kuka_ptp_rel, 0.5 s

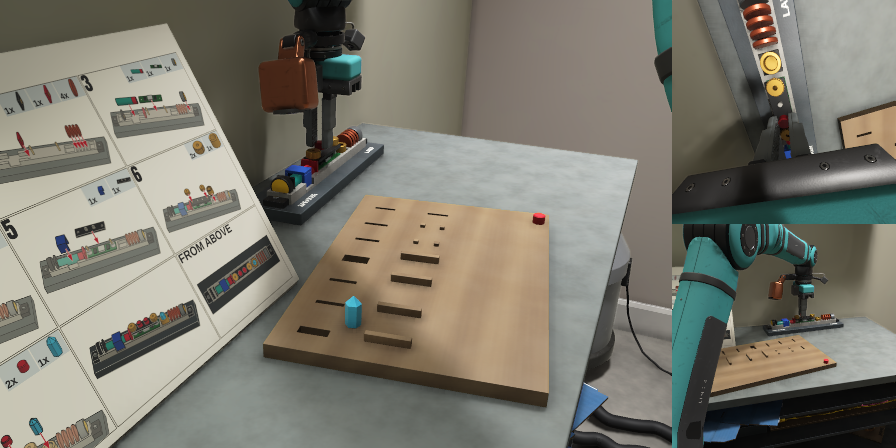R joints 23 27 77 0 76 -130, 854 -332 72, 0 0 -100, -96 -29 0, 14. Camera 218 395 358, 58 -71 -40, -77 -64 1

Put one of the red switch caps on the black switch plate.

PTP_REL {A1 0.02, A2 0.09, A3 0.42, A4 0.00, A5 -0.51, A6 -0.03}
GRIP(7.9)
